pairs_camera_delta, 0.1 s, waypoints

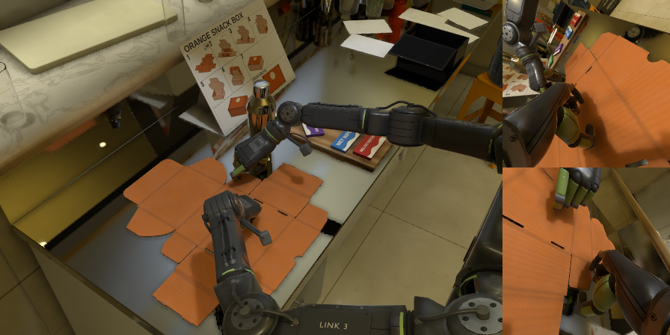R -12 27 1317, -20 63 75, -82 31 -48, 30, tips 16 16 107, 16 78 107, 6 44 74, -10 41 66, -22 39 60. L -22 156 1168, -18 63 76, -56 57 -60, 29, tips 16 -16 107, 16 -77 108, 6 -44 75, -10 -41 66, -22 -39 59. Base. Camera 911, -1 -74 -67

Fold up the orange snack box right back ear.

R: position x=+0 y=+0 z=+0 rotation rx=+0.3 ry=-0.3 rz=+0.0 grip=-1 thumb thumb_x=+1 thumb_y=+0 thumb_z=-1 index index_x=+0 index_y=-1 index_z=+0 middle middle_x=+0 middle_y=+1 middle_z=+1 ring ring_x=+0 ring_y=+0 ring_z=+0 little little_x=+1 little_y=+0 little_z=+0 | L: position x=+0 y=+3 z=+2 rotation rx=+0.1 ry=-0.5 rz=-0.2 thumb thumb_x=+0 thumb_y=+0 thumb_z=+0 index index_x=-1 index_y=+0 index_z=-1 middle middle_x=+0 middle_y=+0 middle_z=+0 ring ring_x=+0 ring_y=+0 ring_z=+0 little little_x=+0 little_y=+0 little_z=+0 | base forward=+1 left=+0 turn_left=+0.0
